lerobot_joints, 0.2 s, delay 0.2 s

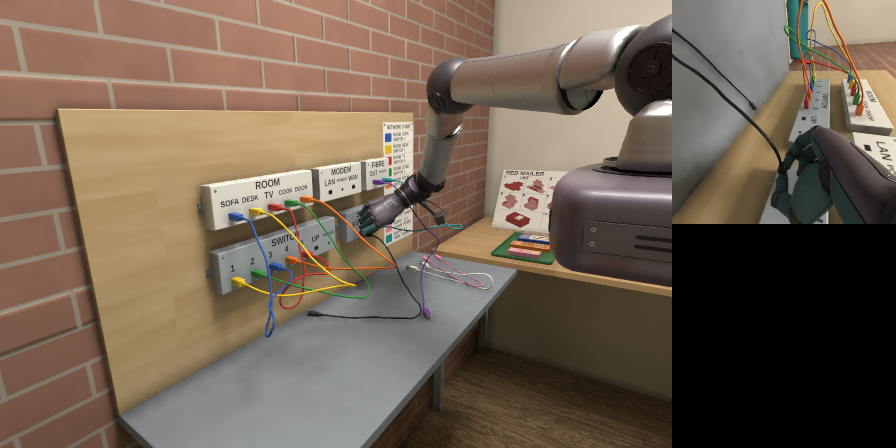R joints 27 87 -34 48 -80 -81 -8, 670 -285 989, 74 0 -67, 0 100 0, 2, tips 18 34 106, 18 57 108, 7 45 62, -10 43 55, -22 42 51. Torso joints 908. Base. Camera 80 568 1278, 61 -76 -24, -79 -62 -4
{"j1.pos": 26.9, "j2.pos": 86.6, "j3.pos": -33.7, "j4.pos": 48.5, "j5.pos": -80.4, "j6.pos": -81.1, "j7.pos": -8.4, "grip.pos": 3, "thumb_x.pos": 18.2, "thumb_y.pos": 33.8, "thumb_z.pos": 106.3, "index_x.pos": 18.4, "index_y.pos": 57.1, "index_z.pos": 108.1, "middle_x.pos": 6.6, "middle_y.pos": 45.5, "middle_z.pos": 62.2, "ring_x.pos": -10.0, "ring_y.pos": 43.1, "ring_z.pos": 55.3, "little_x.pos": -21.9, "little_y.pos": 41.9, "little_z.pos": 50.9, "t1.pos": 908.2, "forward.pos": 0.0, "left.pos": 0.0, "turn_left.pos": 0.0}

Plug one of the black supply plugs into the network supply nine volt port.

{"j1.pos": 29.1, "j2.pos": 90.2, "j3.pos": -34.5, "j4.pos": 39.3, "j5.pos": -82.6, "j6.pos": -83.9, "j7.pos": -5.5, "grip.pos": 0, "thumb_x.pos": 18.3, "thumb_y.pos": 39.8, "thumb_z.pos": 102.5, "index_x.pos": 19.4, "index_y.pos": 49.9, "index_z.pos": 104.0, "middle_x.pos": 6.7, "middle_y.pos": 45.2, "middle_z.pos": 62.4, "ring_x.pos": -10.4, "ring_y.pos": 43.0, "ring_z.pos": 55.5, "little_x.pos": -21.5, "little_y.pos": 41.9, "little_z.pos": 51.0, "t1.pos": 908.2, "forward.pos": 0.2, "left.pos": 0.0, "turn_left.pos": 0.0}
